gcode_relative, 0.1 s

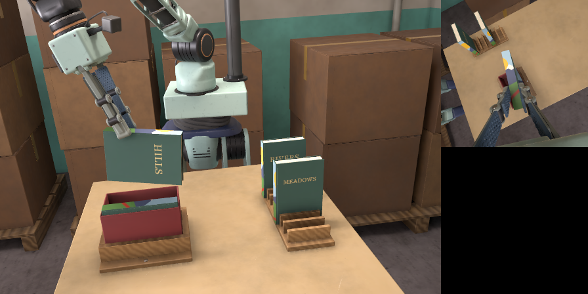R 640 -106 280, 3 35 -94, 100 -9 0, 21. Base. Camera 1363 83 516, -93 -1 -38, 1 100 -6

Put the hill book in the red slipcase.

G91 G1 X-1.1 Y-6.9 Z-4.1 A0.0 B-0.3 C3.4 S0.0
